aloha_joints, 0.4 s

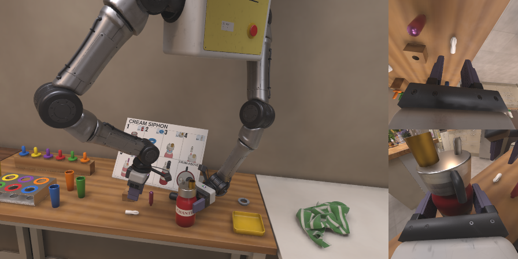R joints -25 -10 -7 46 81 -75 23, -15 79 82, -9 99 -9, 100 9 0, 73. L joints 9 41 -93 102 0 -70 -45, 124 218 94, 13 16 -98, -69 72 3, 38. Torso joints 732. Base. Camera -625 607 606, 72 -63 -29, -64 -77 7
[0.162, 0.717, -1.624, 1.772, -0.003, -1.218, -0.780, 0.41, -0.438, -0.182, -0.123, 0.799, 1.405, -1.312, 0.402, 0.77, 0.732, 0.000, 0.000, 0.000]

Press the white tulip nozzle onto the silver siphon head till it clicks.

[0.135, 0.678, -1.583, 1.646, -0.023, -1.146, -0.693, 0.41, -0.439, -0.182, -0.124, 0.801, 1.404, -1.310, 0.403, 0.64, 0.732, 0.000, 0.000, 0.000]
